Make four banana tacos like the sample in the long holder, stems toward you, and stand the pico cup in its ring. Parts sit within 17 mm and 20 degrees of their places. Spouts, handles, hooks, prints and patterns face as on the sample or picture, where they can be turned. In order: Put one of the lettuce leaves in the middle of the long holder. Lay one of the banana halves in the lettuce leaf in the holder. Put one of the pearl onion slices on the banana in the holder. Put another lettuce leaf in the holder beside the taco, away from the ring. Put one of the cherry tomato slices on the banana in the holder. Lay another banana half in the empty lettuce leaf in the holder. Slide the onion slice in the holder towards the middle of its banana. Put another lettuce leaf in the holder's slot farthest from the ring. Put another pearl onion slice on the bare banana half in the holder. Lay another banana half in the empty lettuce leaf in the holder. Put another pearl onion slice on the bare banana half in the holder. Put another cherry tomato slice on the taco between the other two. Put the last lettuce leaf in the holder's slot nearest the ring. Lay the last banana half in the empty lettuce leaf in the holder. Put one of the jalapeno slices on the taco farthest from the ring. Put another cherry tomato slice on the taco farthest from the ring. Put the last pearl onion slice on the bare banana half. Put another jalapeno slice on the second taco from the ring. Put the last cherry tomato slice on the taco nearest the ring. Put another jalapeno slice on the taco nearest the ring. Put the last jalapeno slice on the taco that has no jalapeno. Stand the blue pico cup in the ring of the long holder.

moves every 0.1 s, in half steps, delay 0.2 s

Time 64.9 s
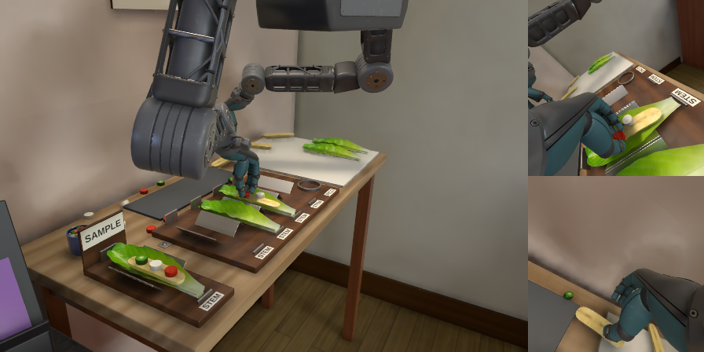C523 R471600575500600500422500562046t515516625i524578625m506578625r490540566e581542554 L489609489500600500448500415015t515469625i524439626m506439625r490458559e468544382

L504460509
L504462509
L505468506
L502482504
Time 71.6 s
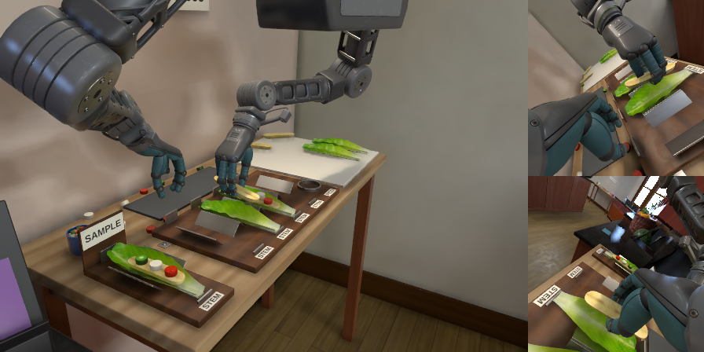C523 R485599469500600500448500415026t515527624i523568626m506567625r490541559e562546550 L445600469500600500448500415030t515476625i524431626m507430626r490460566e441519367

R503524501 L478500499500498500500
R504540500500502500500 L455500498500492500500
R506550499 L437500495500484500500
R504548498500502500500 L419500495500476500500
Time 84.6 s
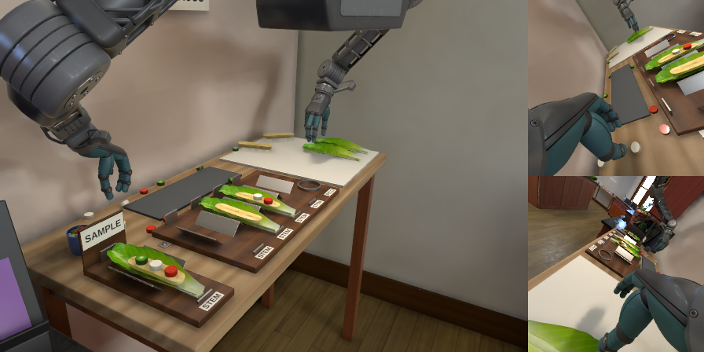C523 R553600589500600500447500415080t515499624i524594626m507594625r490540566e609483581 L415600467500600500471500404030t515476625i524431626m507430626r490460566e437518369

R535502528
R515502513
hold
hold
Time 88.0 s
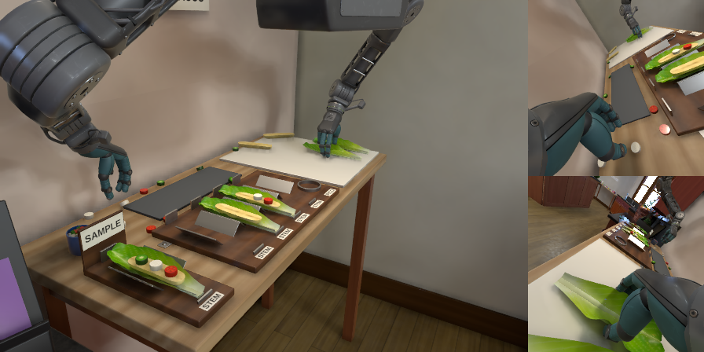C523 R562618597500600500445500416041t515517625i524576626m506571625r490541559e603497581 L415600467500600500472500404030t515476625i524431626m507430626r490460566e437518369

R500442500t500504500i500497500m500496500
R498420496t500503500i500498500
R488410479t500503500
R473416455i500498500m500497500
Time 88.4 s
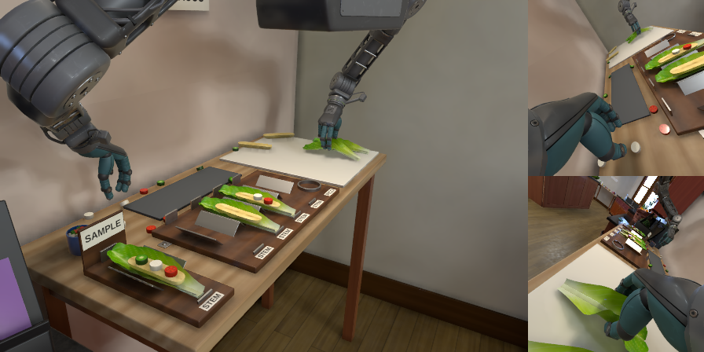C523 R562607597500600500446500416034t516521624i524572625m506569625r490541559e607487581 L415600467500600500471500404030t515476625i524431626m507430626r490460566e437518369

R455446428t500502500r500500501
R446478412t499501500r500500502
R442496403m500499500r500499503
R441498402r500499503
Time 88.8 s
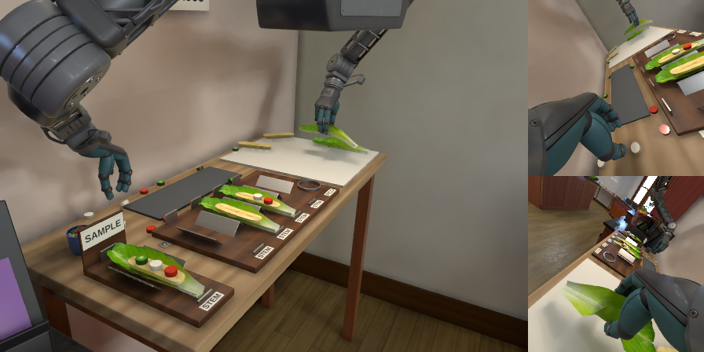C523 R554595584500600500446500416033t516521624i524570625m506567625r490541560e611477580 L415600467500600500472500404030t515476625i524431626m507430626r490460566e437518369

R439500402t500501500i500501500
R440500404r500500502
R440500404t500500499
R442498403
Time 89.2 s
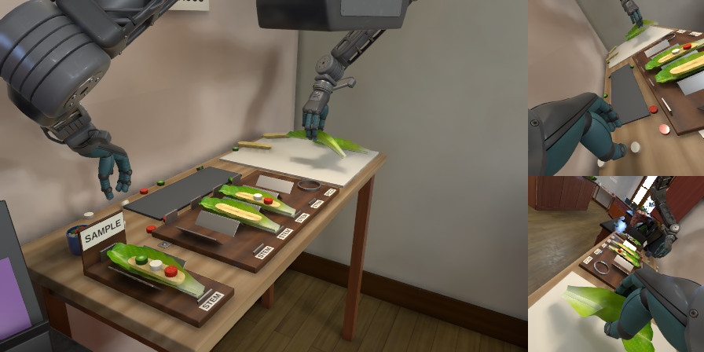C523 R542595564500600500446500416034t515520625i524571625m506568626r490540563e610480580 L415600467500600500471500404030t515476625i524431626m507430626r490460566e437518369

R442498403500498500500r500500501
R442500403t500501500
R440500404
R442500403498500501500
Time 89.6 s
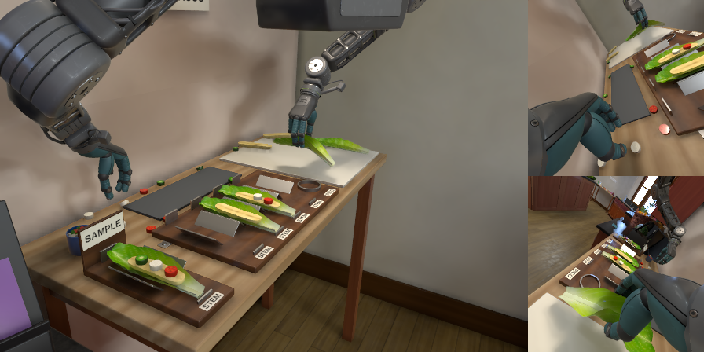C523 R529595544500600500446501416035t515519624i524571625m506568626r490541564e606490581 L415600467500600500471500404030t515476625i524431626m507430626r490460566e437518369

R442500403e458570499
R442500403e451576493
R438498405r500500501
R440498404500500500500
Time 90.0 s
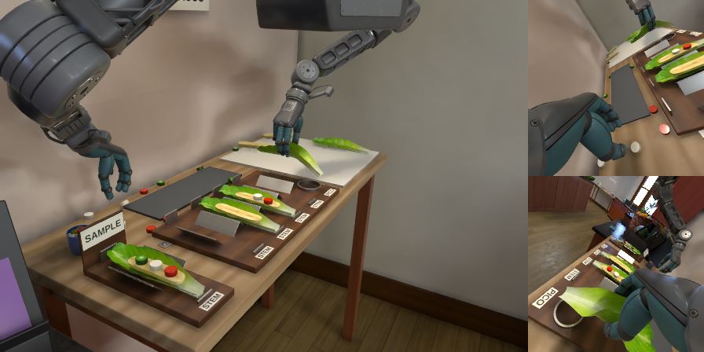C523 R517595524500600500447500415035t515519624i524571625m506568626r490541564e598505580 L415600467500600500471500404030t515476625i524431626m507430626r490460566e437518369

R442498403 L500500500
R443500405500498500500
R442500403
R440500404
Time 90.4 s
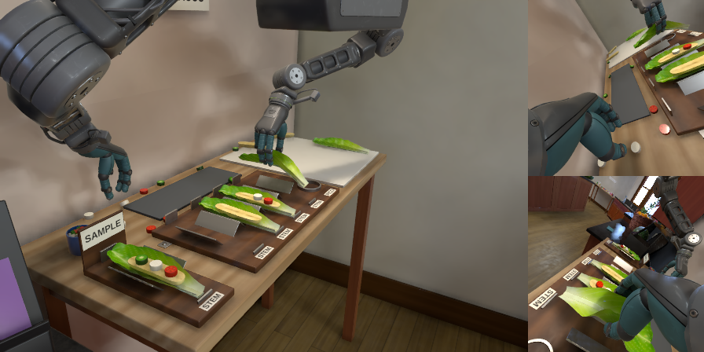C523 R504595504500600500447500415035t515519624i524571625m506568626r490541565e586523574 L415600467500600500471500404030t515476625i524431626m507430626r490460566e437518369

R440500404
R442500403
R442498403
R442498403
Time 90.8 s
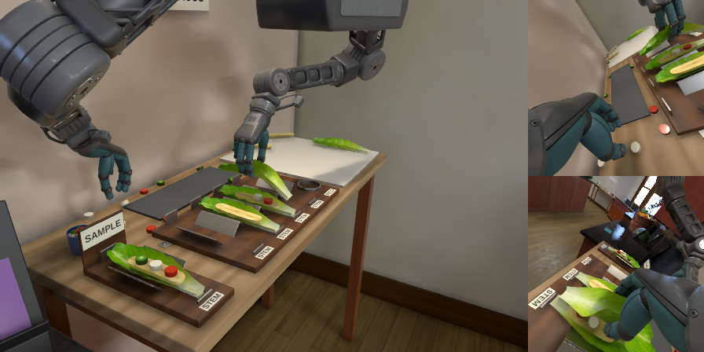C523 R492595484500600500447500415035t515519624i524571625m506568626r490541565e571538562 L415600467500600500471500404030t515476625i524431626m507430626r490460566e437518369

R440498404
R443500405
R445500411500498500500
R451500419
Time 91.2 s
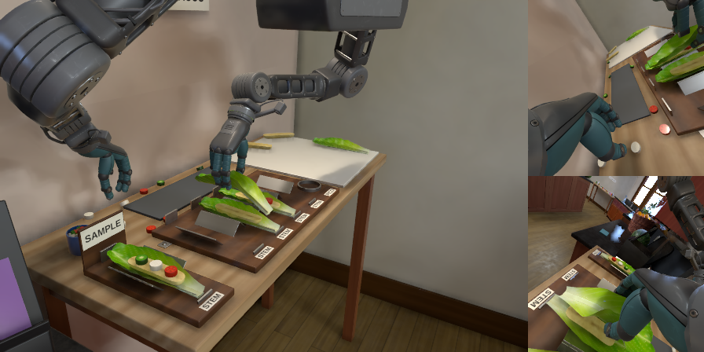C523 R479595464500600500447500415035t515519624i524571625m506568626r490541565e556547547 L415600467500600500471500404030t515476625i524431626m507430626r490460566e437518369

R463498442
R479500463
R491500484
hold
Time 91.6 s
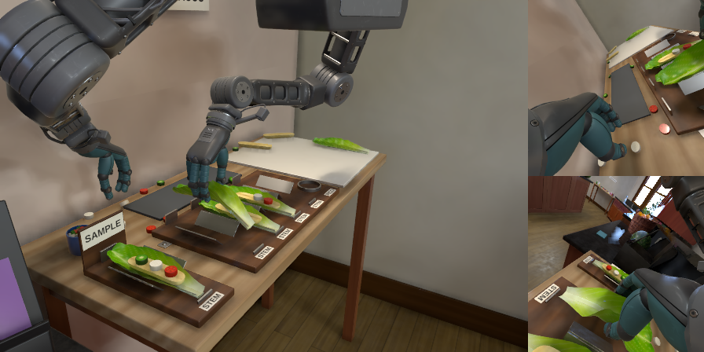C523 R471595451501600500448501414035t515519624i524571625m506568626r490541565e545550536 L415600467500600500471500404030t515476625i524431626m507430626r490460566e437518369

hold
hold
hold
R500510500
R501520502
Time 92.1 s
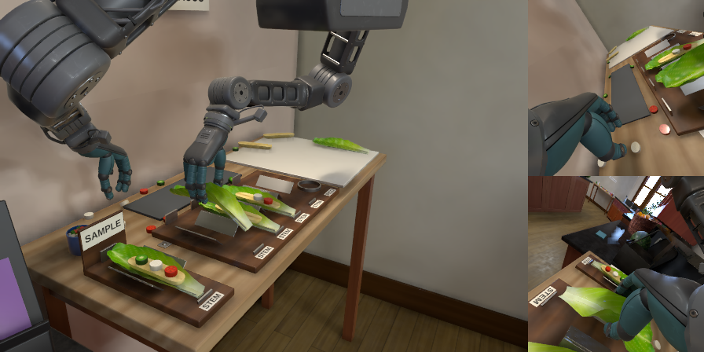C523 R471595451500600500448500414035t515519624i524571625m506568626r490541565e545550535 L415600467500600500471500404030t515476625i524431626m507430626r490460566e437518369

R502538504
R502552504 L500502500
R502556504 L500512500
R501550502 L502528499
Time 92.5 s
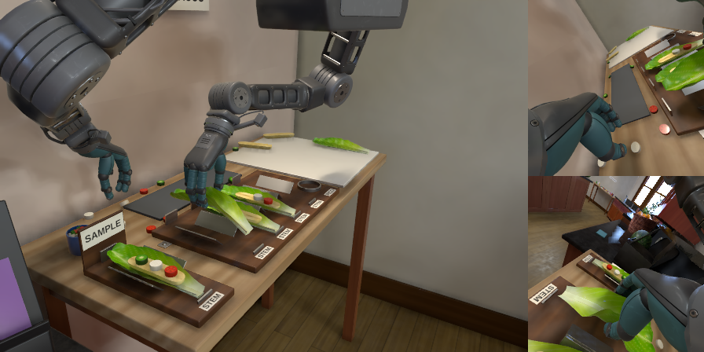C523 R471600451500600500448500414035t515519624i524571625m506568626r490541565e546550535 L415600467500600500471500404030t515476625i524431626m507430626r490460566e437518369

R499540503 L503552501
R500530500 L504570500
R500524500 L504568500
R500520500t500501500 L502556499
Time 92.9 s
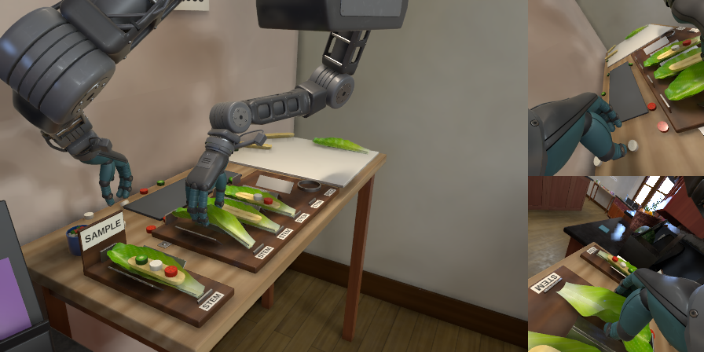C523 R471610451500600500448500414035t515519624i524571625m506568626r490541565e547550534 L416608467501600500471500404030t515476625i524431626m507430626r490460566e440523372

R500512500m500499500 L499542498
R500506500t500499500i500501500m500501500 L500532500t500494500i500507500m500506500
Rt500497500i500504500m500504500 L500520500
Rt500494500i500506500m500506500 Lt500494500i500507500m500506500
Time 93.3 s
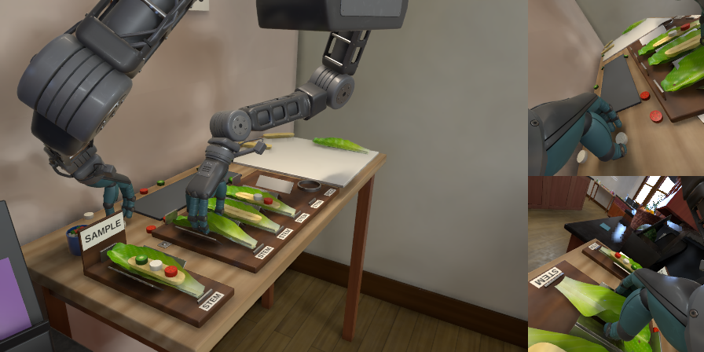C523 R471614451500600500448500414035t515519624i524571625m506568626r490541565e547551533 L416619467501600500472500404029t515475625i524431626m507431626r490460566e442528375

Rt500482500i500516500m500522499 L499506498t500494499i500507499m500506499
R501498502t500479499i500515500m500519499r500500501 Lt499494499i500507499m500506499
R502496504t500478499m500516499 Lt499498499
R502500504t500477498i501512500m500514500 Lt499494498i499502499m499501499
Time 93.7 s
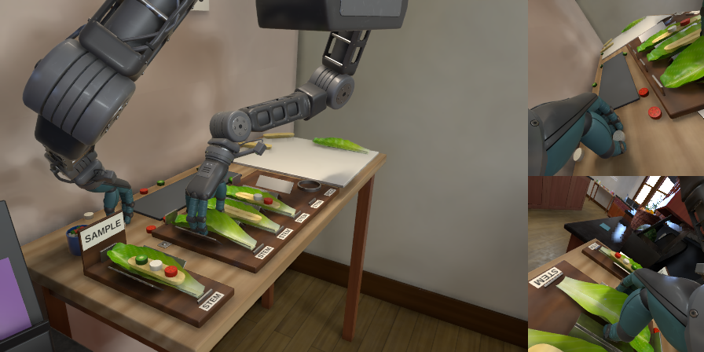C523 R471613451500600500448500414048t515515624i523578625m506578625r490541565e547550533 L415620467500600500472500404017t516471625i524439626m507438625r490460566e442528376

R503500503t499478498i501512500m500513500 Lt500492498i499502499r500500497
R504500505t499478498i501512500m500512501
R504498505t499479497i501512499m500510501 Lm500502499r500500497
R505496506502500499500i501512499m500500501 L503504501i499503499r500500497
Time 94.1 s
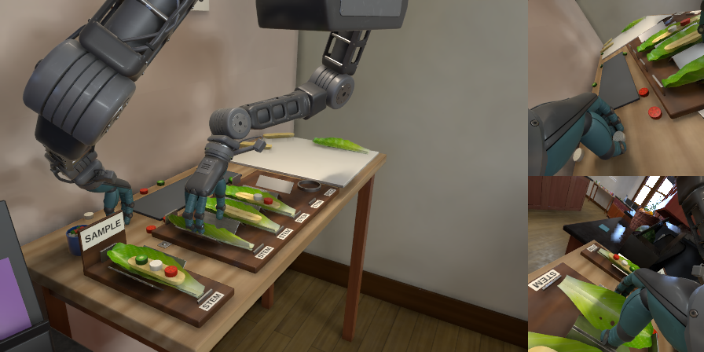C523 R471611451500600499448499415066t516506625i523584626m506589624r490541566e547550533 L416620467500600500472500404016t516471624i524441625m506439625r490460565e442529376

R504488509t500493498i500499500m500494500 L503500501
R501476502t500510501i500495500 L503494501
R499472498t500514502i500494501m500496500 L500482500r500499498
R501466502i500494500m500495500 L500466500
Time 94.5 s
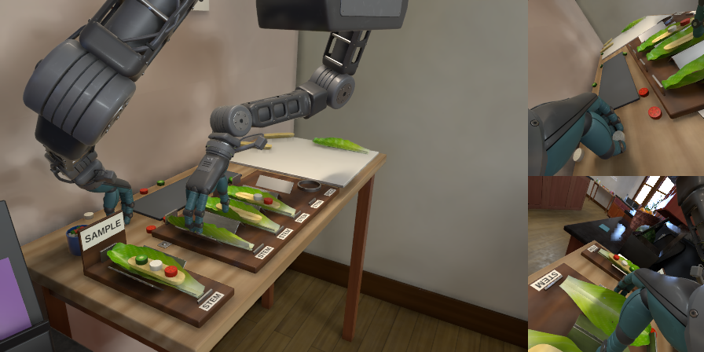C523 R471609452500600500448500415089t515489622i524594625m506592625r490541566e547550534 L416620467500600500471500404016t515470624i524440625m506439625r490460561e442528376

R501450517t500515501i500487500m500488500 L502442499
R501436537500502500500t500514500m500488500 L509422500
R502450569500506500500t500512500i500495500m500495500 L538422503
R505474594500512500500t501500500i500499500m500499500 L571436501500500500500
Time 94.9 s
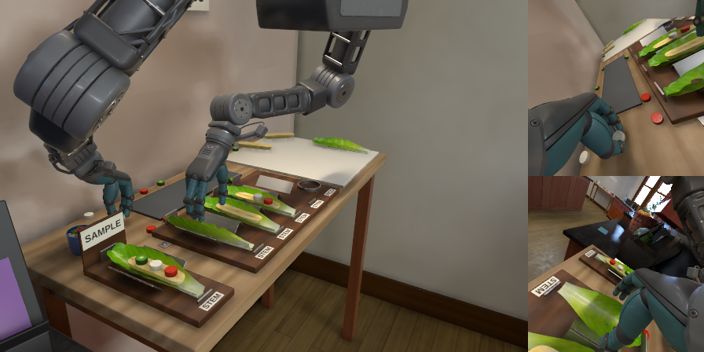C523 R472601454500600500448500415062t515506624i524583625m506583625r490541566e548549538 L416611467500600500472500404016t515470624i524440625m506439625r490459560e440522371

R509494610500520500500t500503500i499496500m500497499r500500498 L598464504
R508500610501526502500t500503500i500497500m500498500r500499500 L607486505
R506504607503532501500t500504500i500499500 L614500504
R504504603503536501500i500501500r500500501 L614500504e547520483
